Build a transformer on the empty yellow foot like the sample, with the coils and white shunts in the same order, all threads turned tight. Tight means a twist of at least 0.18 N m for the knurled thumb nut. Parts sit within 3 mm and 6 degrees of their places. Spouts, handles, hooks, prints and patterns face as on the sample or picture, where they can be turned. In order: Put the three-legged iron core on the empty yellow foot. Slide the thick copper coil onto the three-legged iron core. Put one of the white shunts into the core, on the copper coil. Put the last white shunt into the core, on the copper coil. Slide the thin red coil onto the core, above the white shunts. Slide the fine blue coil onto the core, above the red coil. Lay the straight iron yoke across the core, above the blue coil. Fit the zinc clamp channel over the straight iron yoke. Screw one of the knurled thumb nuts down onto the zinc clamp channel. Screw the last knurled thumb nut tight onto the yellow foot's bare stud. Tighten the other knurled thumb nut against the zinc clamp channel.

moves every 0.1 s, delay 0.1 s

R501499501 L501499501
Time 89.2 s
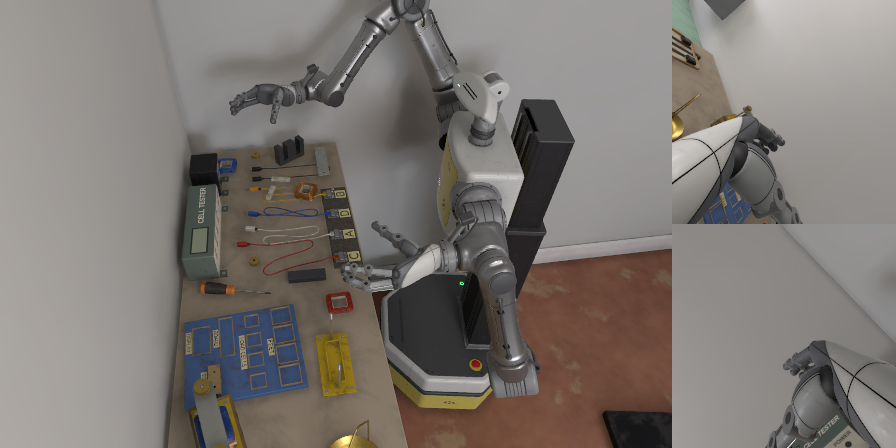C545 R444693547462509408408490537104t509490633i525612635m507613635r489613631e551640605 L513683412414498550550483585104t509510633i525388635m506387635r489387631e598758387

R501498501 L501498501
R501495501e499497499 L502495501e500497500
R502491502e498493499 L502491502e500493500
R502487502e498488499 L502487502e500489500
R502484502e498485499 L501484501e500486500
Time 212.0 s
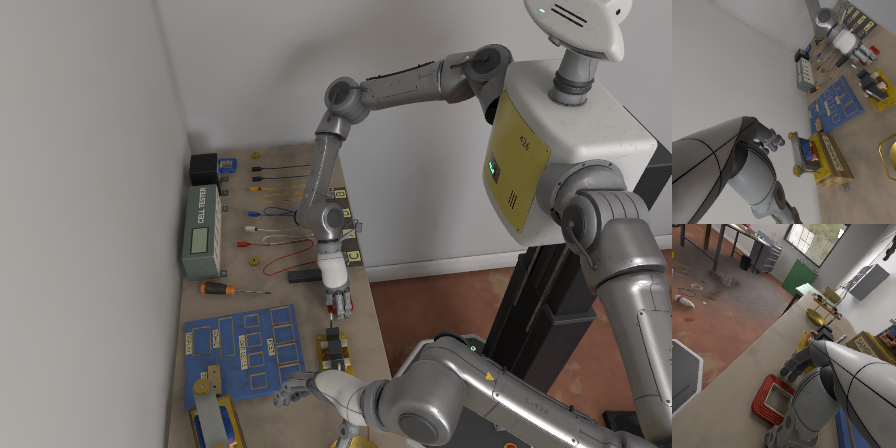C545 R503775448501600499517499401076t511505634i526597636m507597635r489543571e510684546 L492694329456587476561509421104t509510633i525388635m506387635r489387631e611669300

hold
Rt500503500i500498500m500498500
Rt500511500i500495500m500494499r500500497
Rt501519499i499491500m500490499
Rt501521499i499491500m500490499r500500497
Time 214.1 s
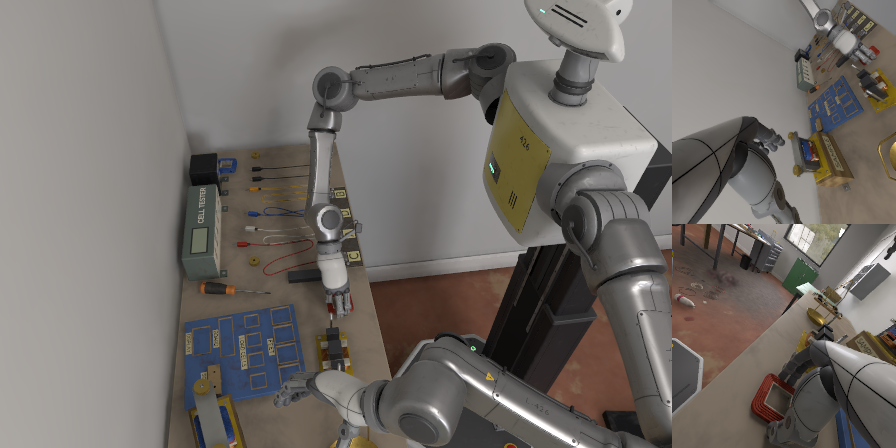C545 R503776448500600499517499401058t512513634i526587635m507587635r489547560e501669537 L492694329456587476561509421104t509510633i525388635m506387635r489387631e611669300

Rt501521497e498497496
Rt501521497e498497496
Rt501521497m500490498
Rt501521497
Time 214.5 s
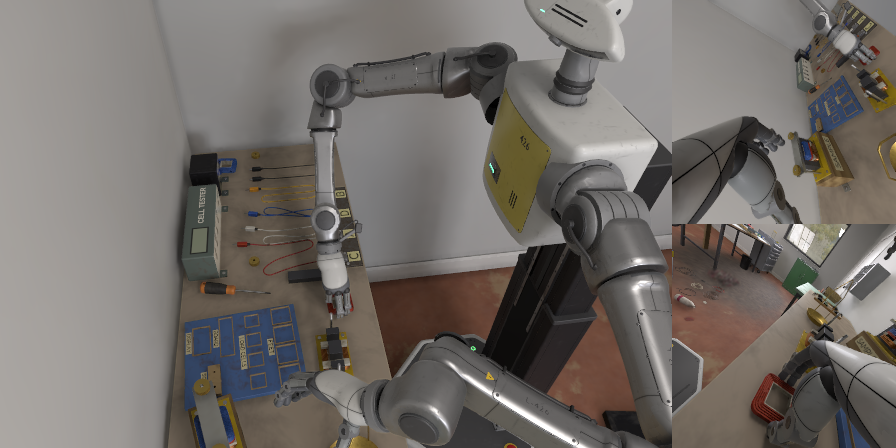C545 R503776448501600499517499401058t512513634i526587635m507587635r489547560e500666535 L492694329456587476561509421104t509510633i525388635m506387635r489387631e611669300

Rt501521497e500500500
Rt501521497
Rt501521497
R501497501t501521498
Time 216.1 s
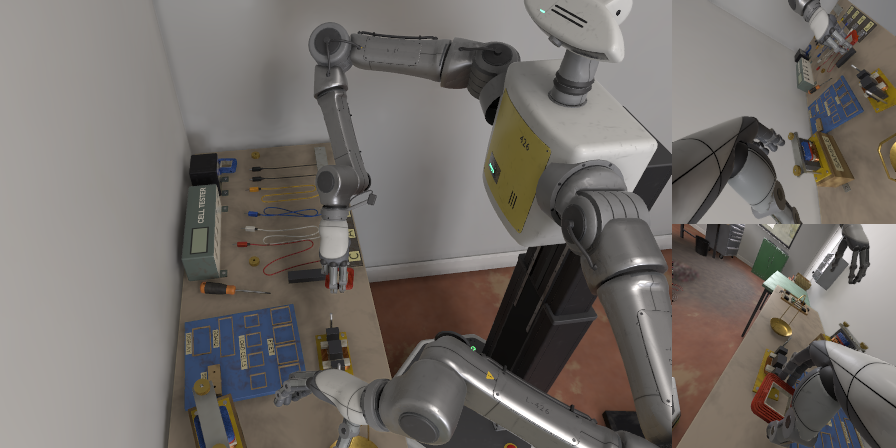C545 R502740439501600499484499401058t512513634i526587635m507587635r489547561e500649542 L492694329456587476561509421104t509510633i525388635m506387635r489387631e610669300

R500496482499520501500t501522497
R500497482499519501500t502522497m499489498
R500498482500519500500t502522497
R500499482500519500500t502522497
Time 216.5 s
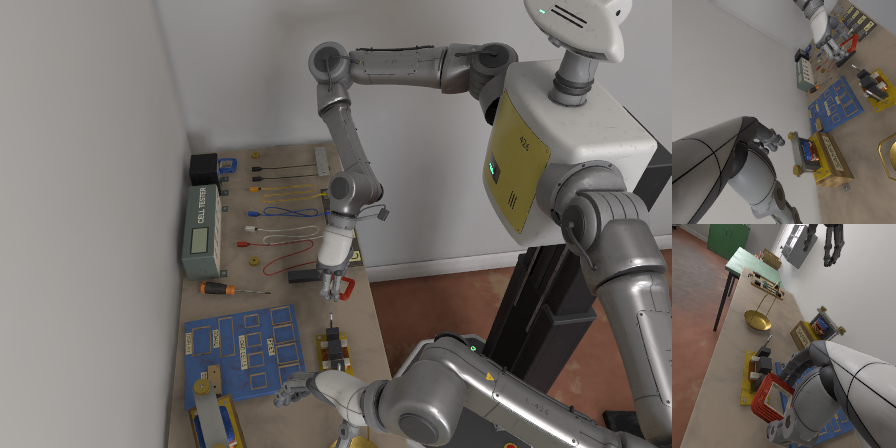C545 R502738431500600499457499410058t512513634i526587635m507587635r489547561e499660536 L492694329456587476561509421104t509510633i525388635m506387635r489387631e611669300

R500499482500520501500t502522497i499491499e497517475
R500500482500520501500t502522497
R500500482500519501500t502522497
R500501483499519501500t502522497
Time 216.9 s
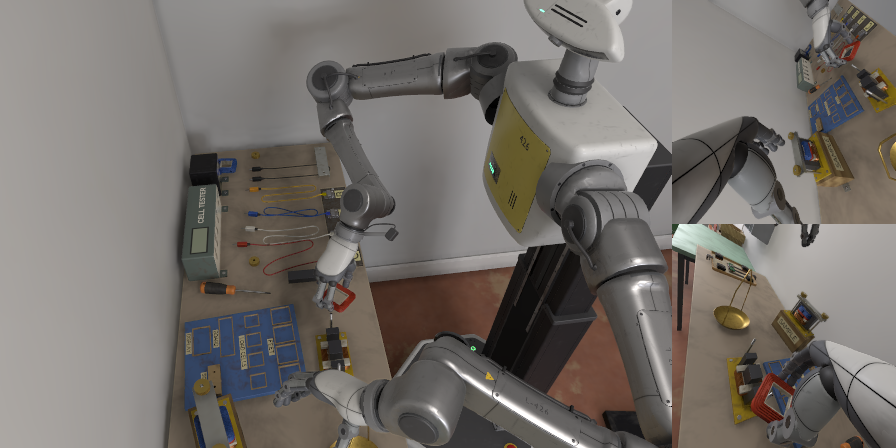C545 R501738423500600500433500426058t512513634i525587635m507587635r489547561e498667526 L492694329456587476561509421104t509510633i525388635m506387635r489387631e611669300

R500501483499519501500t502522497
R500502482500519501500t501522497e501514466
R500502482500519501500t501522497e502512464
R500503482500520501500t501522497
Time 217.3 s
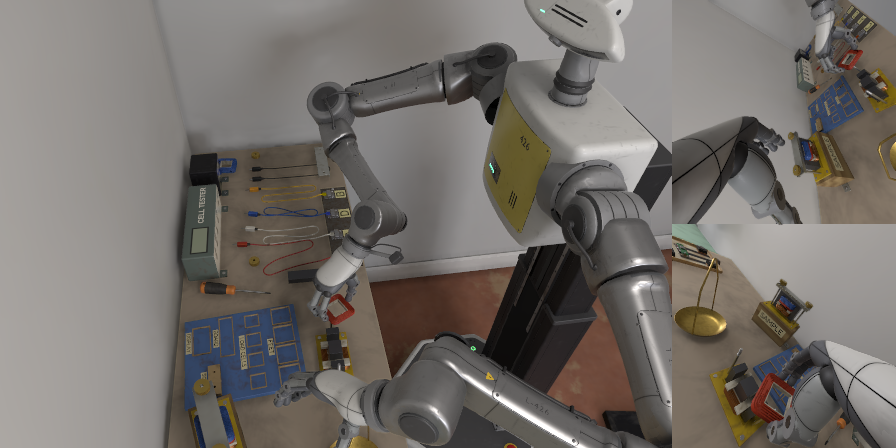C545 R500739415499600499415499448058t512513634i525587635m507587635r489547561e499674513 L492694329456587476561508421104t509510633i525388635m506387635r489387631e610669300

R500505482500520501500t501522497
R500510483500519500500t501522497
R500516483500519500500t501522497
R500522486500516501500t501522497e512519469
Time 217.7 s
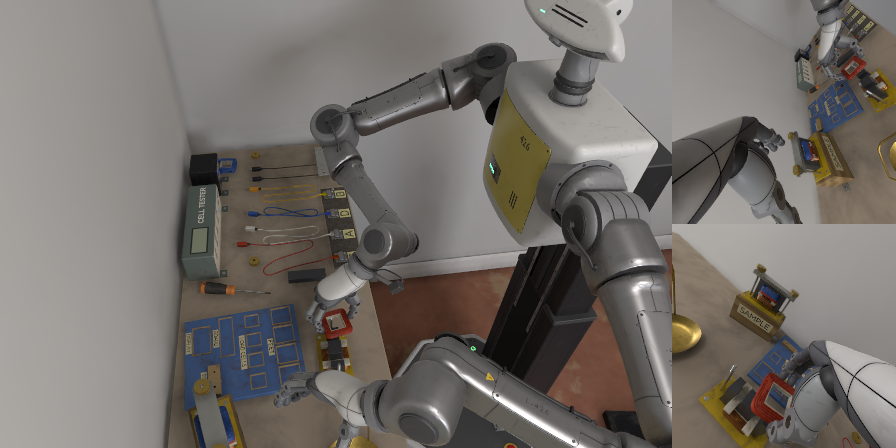C545 R500743408499600499403499474058t512513634i525587635m507587635r489547561e503682499 L492694329456587476561509421104t509510633i525388635m506387635r489387631e610669300

R501527492500509501500t501522497e511517480
R501524498500503501500t501522497e508513491
R501515501t501522497e505508496
R501507502t501522497
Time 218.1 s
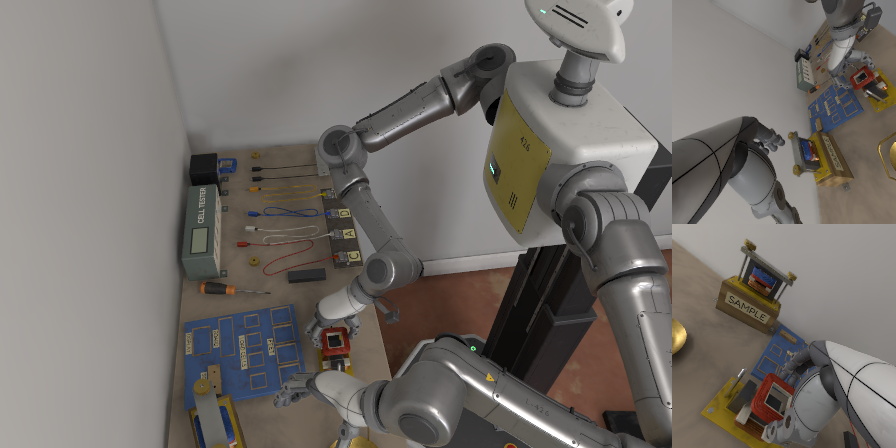C545 R500753404499600500401499486058t512513634i525587635m507587635r489547561e506688494 L492694329456587476561509421104t509510633i525388635m506387635r489387631e610669300

R501502501t501522497
R501501500t501522497
Rt501522497
R501500501t501522497
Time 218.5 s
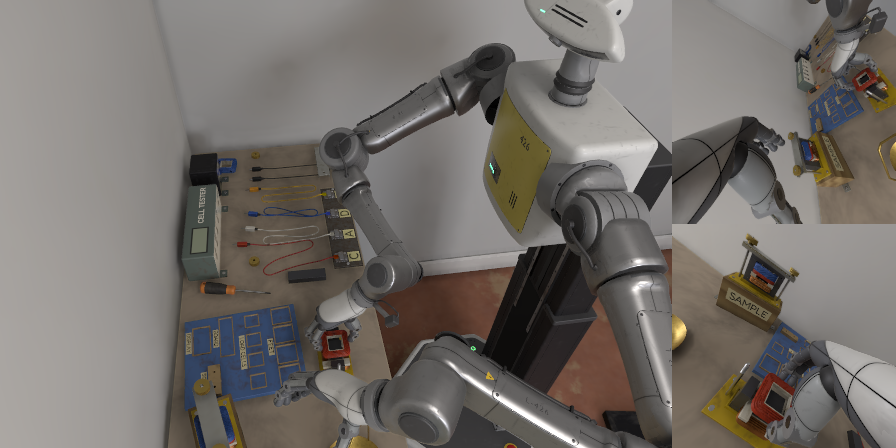C545 R499755404498600500401498486058t512513634i525587635m507587635r489547561e507688494 L492694329456587476561509421104t509510633i525388635m506387635r489387631e610669300

Rt501522497
Rt501522497
Rt501522497
Rt501522497
Rt501522497
Rt501522497
Rt501522497m500489497
Rt501522497
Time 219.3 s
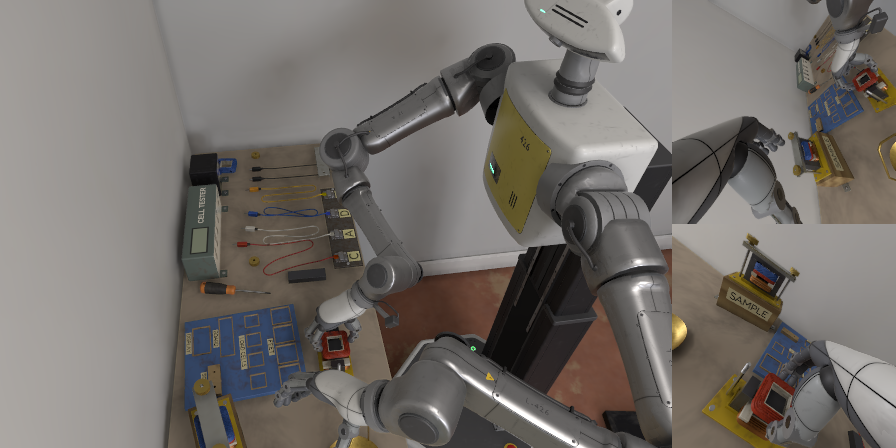C545 R499755404498600500401498486058t512513634i525587635m507587635r489547561e507688494 L492694329456587476561509421104t509510633i525388635m506387635r489387631e610669300

R501500501t501522497
R501502501501500500500t501522497
R501503501502499499500t501522497
R501504501t501522497
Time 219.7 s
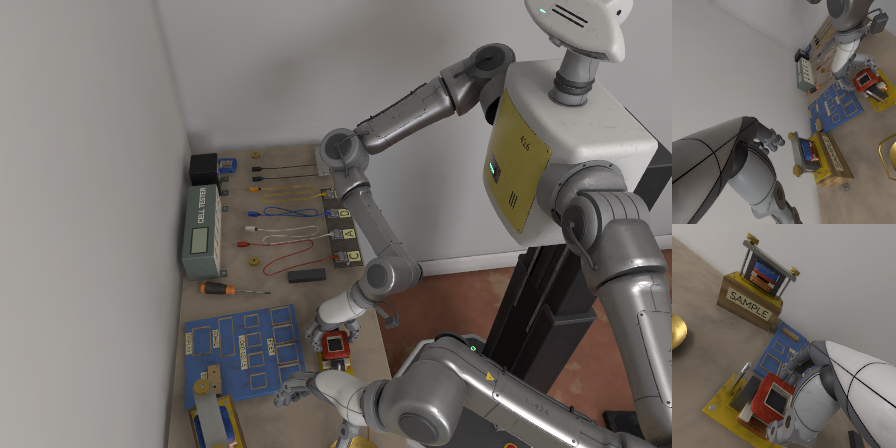C545 R500756404499600501401499485058t512513634i525587635m507587635r489547561e507688493 L492694329456587476561509421104t509510633i525388635m506387635r489387631e610669300

R501504501t501522497
R501505501t501522497
R501505501t501522497
R501505501t501522497
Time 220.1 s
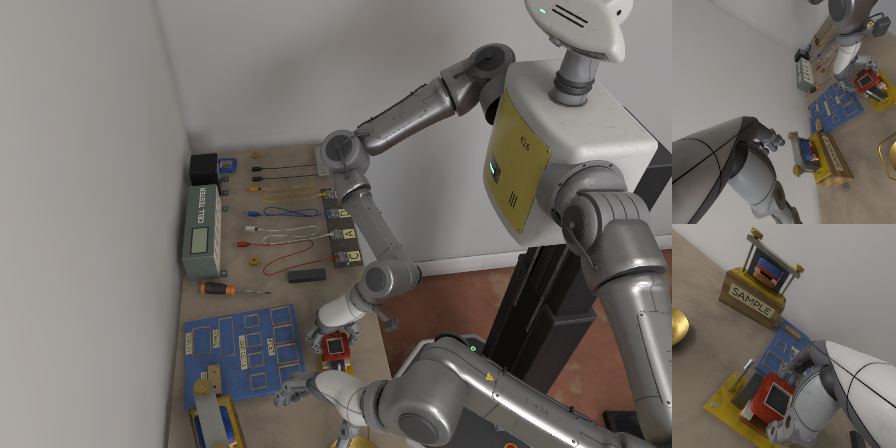C545 R499758404499600502401500485058t512513634i525587635m507587635r489547561e508690493 L492694329456587476561509421104t509510633i525388635m506387635r489387631e610669300

R501505501t501522497
R501505501t501522497
R501505501t501522497
R501505501t501522497
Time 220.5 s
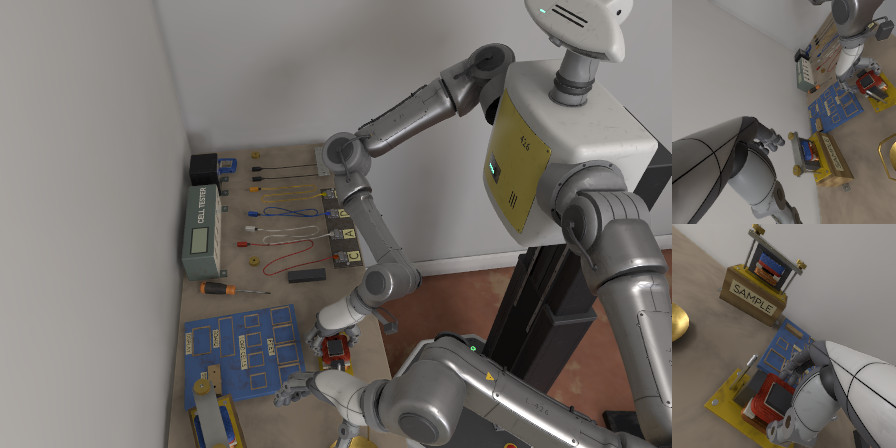C545 R500760404499600502401500485058t512513634i525587635m507587635r489547561e508691493 L492694329456587476561509421104t509510633i525388635m506387635r489387631e610669300

R501505502t501522497
R501505502t501522497
R501505501t501522497e501500497
R501503501t501522497
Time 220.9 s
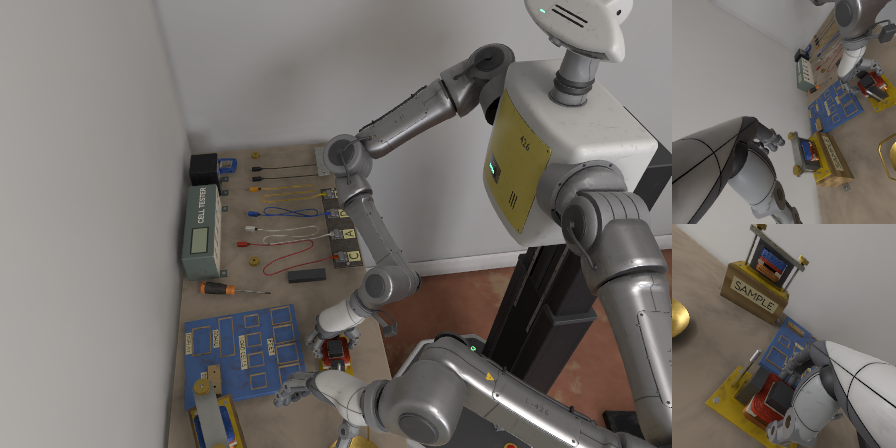C545 R500763404499600502401500485058t512513634i525587635m507587635r489547561e509692493 L492694329456587476561509421104t509510633i525388635m506387635r489387631e610669300

R501501501t501521497
R501499501t501521497
Rt501521497
Rt501522497
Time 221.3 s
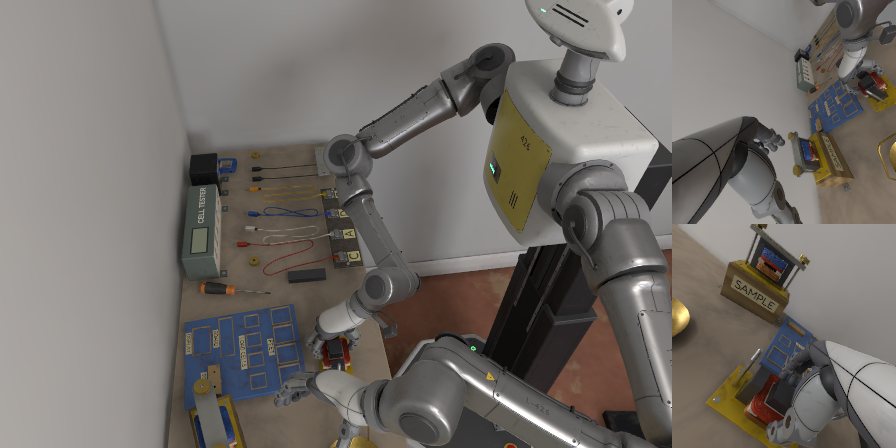C545 R499763404499600502401500485058t512513634i525587635m507587634r489547561e509692493 L492694329456587476561509421104t509510633i525388635m506387635r489387631e610669300

Rt501522497
Rt501522497
Rt501522497
Rt500513499i500495500m500493499
Rt500502500i500499500m500499500
Rt500499500i500501500m500501500
hold
Rt500499500i500501500m500501500
Ri500501500m500501500
Rt499496500i500504500m500504500
Ri500505500m500505500r500498504
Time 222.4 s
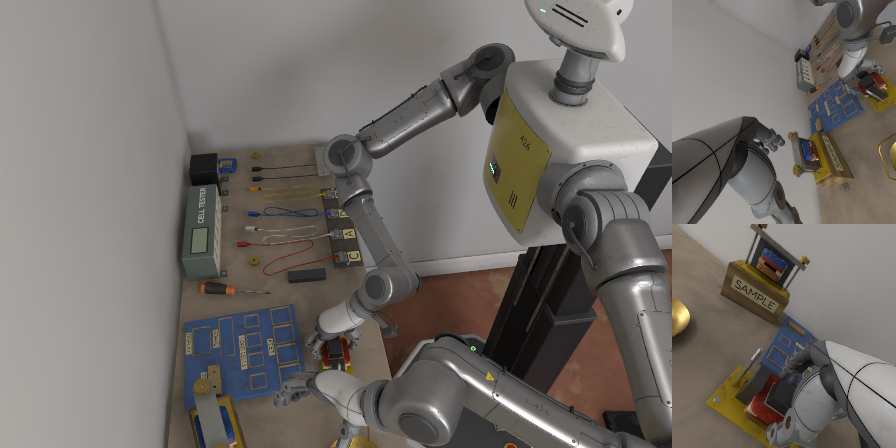C545 R500763404499600502401500485064t512509634i525590635m507590635r489547561e509692493 L492694329456587476561509421104t509510633i525388635m506387635r489387631e610669300

Rr500499506
Rt500499500r500499506
Rr500499506
Rt500501500r500498505
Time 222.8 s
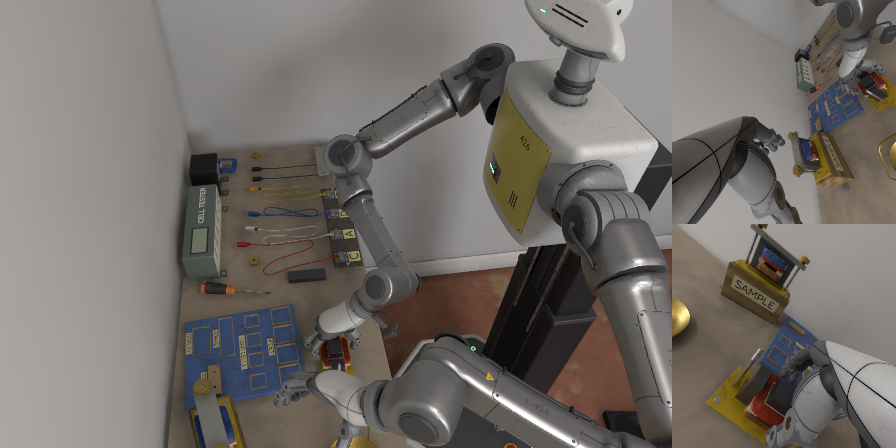C545 R500763404499600502401500485071t511507634i525594635m507594635r489545568e509692493 L492694329456587476561509421104t509510633i525388635m506387635r489387631e610669300

R501497502
R501491502
R500481501
R500468501m500501501
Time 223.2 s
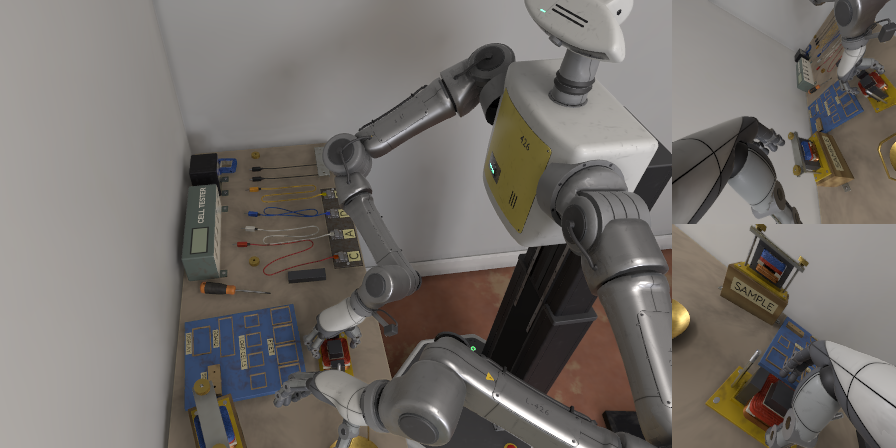C545 R499760404499600502401500485070t511507634i525594635m507594635r489543571e508690493 L492694329456587476561509421104t509510633i525388635m506387635r489387631e610669300

R501459501e490481499
R501456501e490479498
R501460501e491480498
R501470501e494485497
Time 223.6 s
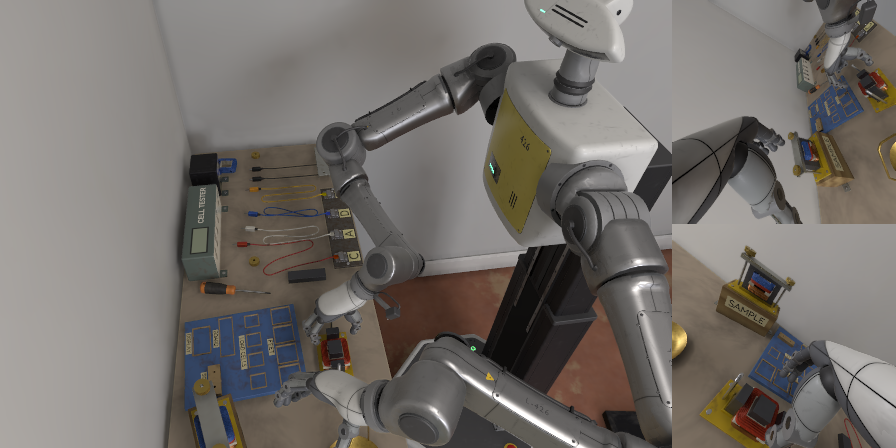C545 R499743404499600501401499485071t512507634i525594635m507595636r489543571e504682494 L492694329456587476561509421104t509510633i525388635m506387635r489387631e610669300

R501482501e497491497
R501492501
hold
hold
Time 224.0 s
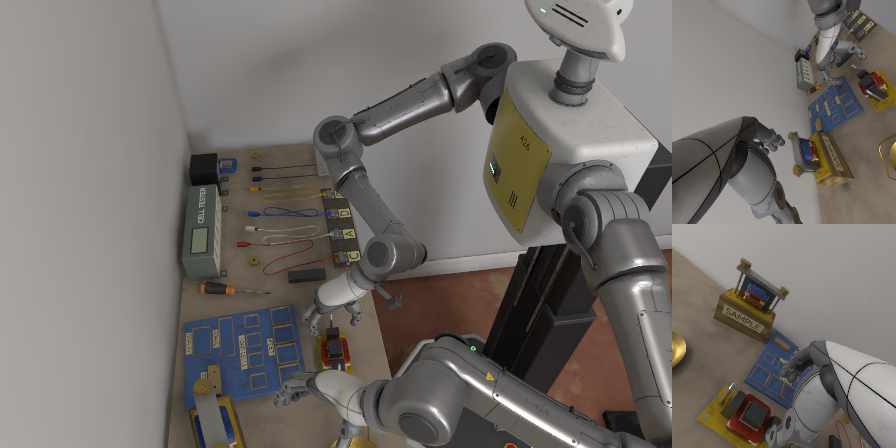C545 R499738404499600502401500485071t512507634i525594635m507595636r489543571e503680494 L492694329456587476561509421104t509510633i525388635m506387635r489387631e610669300

R501499501
hold
B503494500
B510483500
B518469500
B524458500
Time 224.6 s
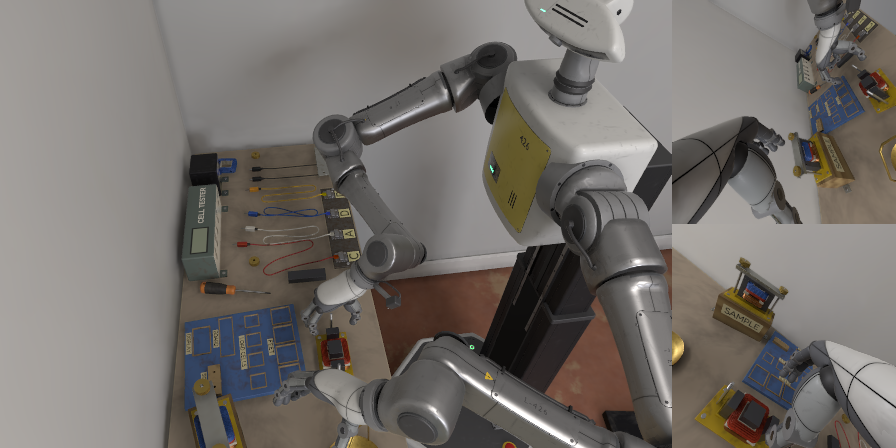C545 R497738407499600502401499485071t512507634i525594635m507595636r489543571e498680500 L490694331456586476561509421104t509510633i525388635m506387635r489387631e605669306

B527451500
B527451500
B525456500
B519466500
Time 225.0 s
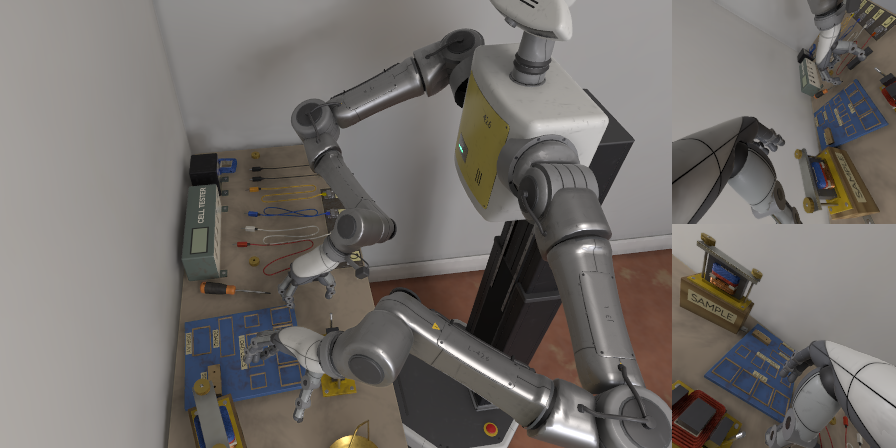C545 R482739428500600501401500485071t512507634i525594635m507595636r489543571e485680518 L474694353456587475560508421104t509510633i525388635m506387635r489387631e592669324

B512480500
hold
hold
hold
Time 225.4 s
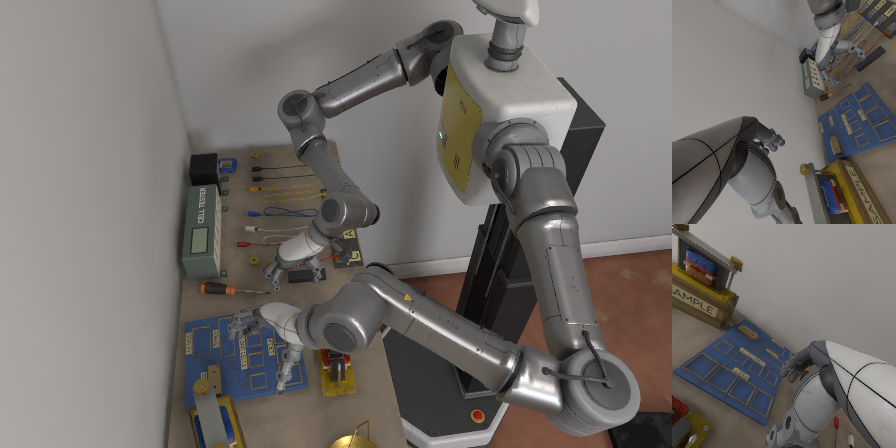C545 R477738433499600501401500485071t512507634i525594635m507595636r489543571e481680522 L469694358456587475561508421104t509510633i525388635m506387635r489387631e589668329

hold
hold
hold
hold
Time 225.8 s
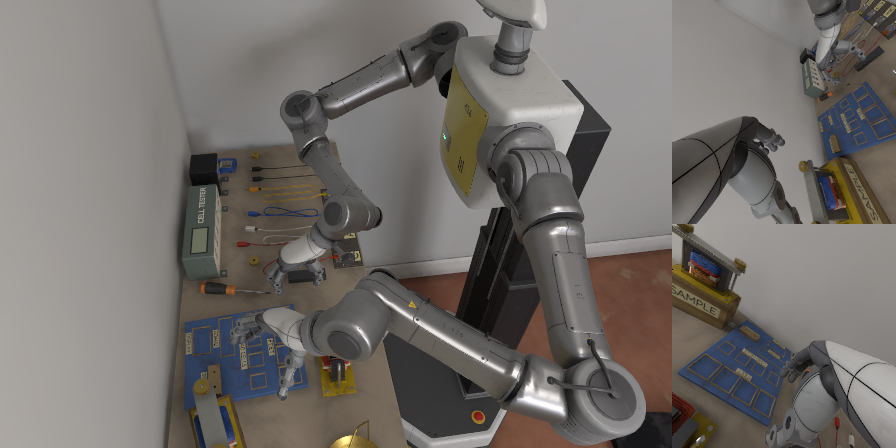C545 R478738433499600502401500485071t512507634i525594635m507595636r489543571e481680523 L470694358456587476561509421104t509510633i525388635m506387635r489387631e588669329

hold
hold
R499499508499502501500t500498500i500503500m499502500
R494500518498505503500
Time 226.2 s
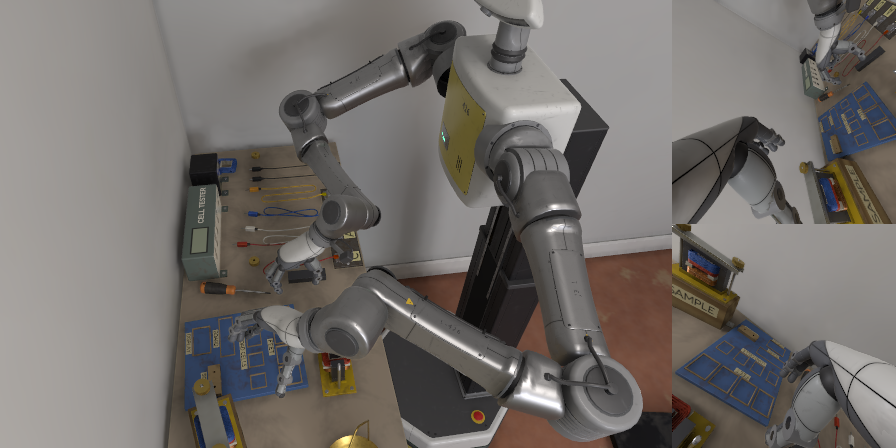C545 R478738433499600502401499485071t512507634i525594635m507595636r489543571e481680523 L470694357456587476561509421104t509510633i525388635m506387635r489387631e589669329

R488501533496509506500 L500498504
R484501544494512507500t500499500e499507536
R482501551493514508500e500507542
R482501552493514509500e503507543
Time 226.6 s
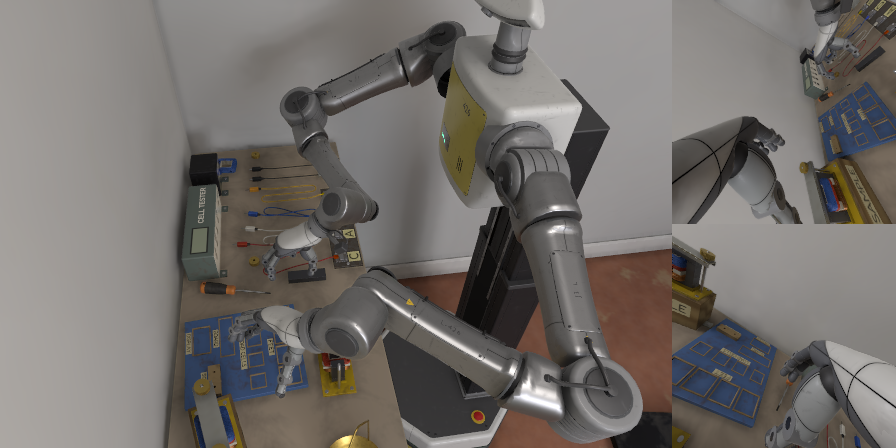C545 R471739447491599495400491499075t511506634i526597635m506597636r489543571e481683538 L469694358456587476560509421104t509510633i525388635m506387635r489387631e588669329

R481501551494515510500e505508542
R481502551494515510500e507507541
R481503552494515509500e509507541
R481502552493515509500e511506540
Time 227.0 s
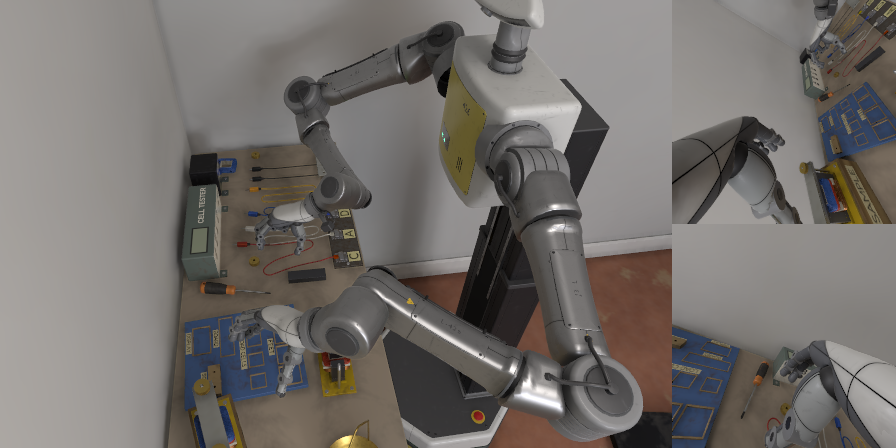C545 R463739468476596489405478522075t511505634i526597635m506597636r489543571e484686556 L470694358456587476560509421104t509510633i525388635m506387635r489387631e589669329

R480502552493515509500e512505538
R481502551494515509500e513504536
R481502551494515509500e514503534
R481503550494515508500e515502533
